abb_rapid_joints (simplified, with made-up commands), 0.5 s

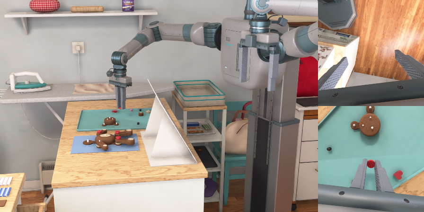R joints 84 80 -103 110 -98 73 12, 465 -522 71, 0 0 -100, 32 -95 0, 21. L joints -5 113 23 120 -62 93 -144, 407 455 398, 0 0 -100, 0 100 0, 128. Torso joints 799. Base. Camera 1360 1517 736, -46 -84 -29, -87 48 -1
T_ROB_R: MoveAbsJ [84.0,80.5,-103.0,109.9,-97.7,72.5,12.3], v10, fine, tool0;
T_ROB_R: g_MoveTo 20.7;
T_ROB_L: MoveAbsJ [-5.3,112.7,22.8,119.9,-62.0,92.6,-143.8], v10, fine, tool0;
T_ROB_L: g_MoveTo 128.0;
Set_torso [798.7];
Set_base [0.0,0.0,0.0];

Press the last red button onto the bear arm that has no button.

T_ROB_R: MoveAbsJ [85.3,63.7,-100.7,106.0,-96.3,75.9,23.4], v300, fine, tool0;
T_ROB_R: g_MoveTo 0.0;
T_ROB_L: MoveAbsJ [-5.0,112.7,22.9,119.8,-61.8,92.8,-143.9], v10, fine, tool0;
Set_torso [796.9];
Set_base [0.0,0.1,0.0];
